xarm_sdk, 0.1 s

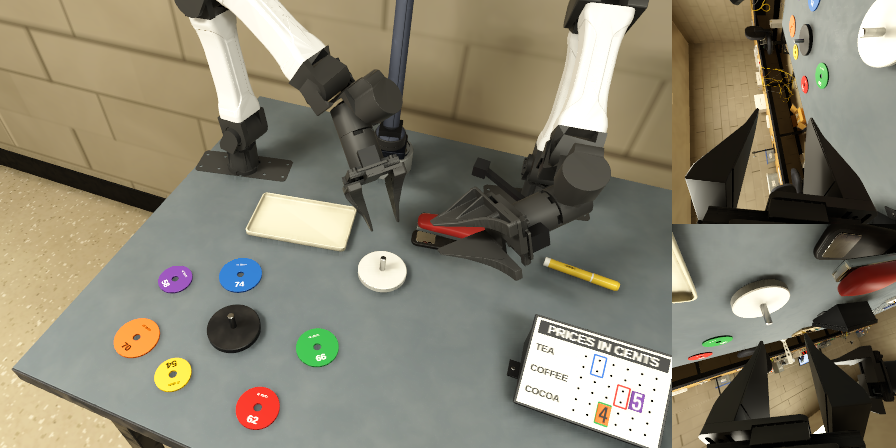R 247 17 84, 62 46 -63, -45 87 19, 44. L 327 112 154, 50 -83 -24, 8 32 -94, 54. Camera 854 60 711, -68 -14 -72, -19 98 -1
right.set_servo_cartesian([246.8, 17.3, 84.2, 163.5, 48.6, -165.4])
right.set_gripper_position(495)
left.set_servo_cartesian([327.5, 111.5, 153.9, -104.3, 13.1, -152.0])
left.set_gripper_position(612)

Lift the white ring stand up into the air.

right.set_servo_cartesian([247.3, 21.2, 81.6, 168.1, 50.3, -160.8])
right.set_gripper_position(498)
left.set_servo_cartesian([327.3, 111.4, 154.2, -104.3, 13.0, -152.0])
